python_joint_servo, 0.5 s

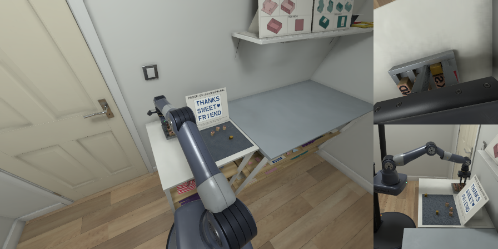R joints -18 73 30 0 77 -86, 690 201 35, 0 0 -100, 97 23 0, 29. Torso joints 475. Base. Camera 23 141 702, 70 -11 -70, -16 -99 0
arm.servo_j([-0.307, 1.269, 0.531, 0.002, 1.336, -1.500])
arm.gripper.move(0.029)
torso.move(0.475)
base.move(0.000, 0.000, 0.000)

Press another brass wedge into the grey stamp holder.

arm.servo_j([-0.291, 1.127, 0.698, -0.003, 1.306, -1.541])
arm.gripper.move(0.035)
